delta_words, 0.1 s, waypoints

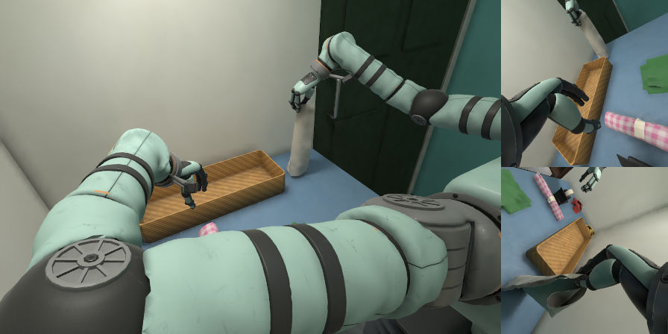R 125 326 799, -17 95 26, -91 -5 -41, 0, tips 12 32 105, 18 40 105, 3 39 106. L -149 369 450, 2 100 8, -26 9 -96, 40, tips 13 -13 104, 18 -66 105, 3 -65 105. Base. Camera 1370, -5 56 83, 100 8 0

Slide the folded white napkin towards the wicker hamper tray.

R right 0 tipaway 0t503524490i498486493m501492495 L right 0 close 1t500499500i500500500m500500500 B501500500
